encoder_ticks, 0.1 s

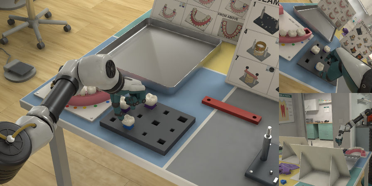R joints -3 56 97 39 -57 22, 444 -534 78, -2 -7 -100, 98 -21 0, 24, tips 15 20 124, 15 74 125, 7 44 74, -10 40 66, -21 39 59. Torso joints 412. Base. Camera -440 -964 884, 73 32 -60, 39 -92 -2
2019,2687,3154,2492,1394,2294,24,15,20,124,15,74,125,7,44,74,-10,40,66,-21,39,59,412,0,0,2048

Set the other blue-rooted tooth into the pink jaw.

2024,2683,3150,2491,1393,2288,24,15,19,124,15,74,125,7,44,74,-10,40,66,-21,39,59,412,0,0,2048
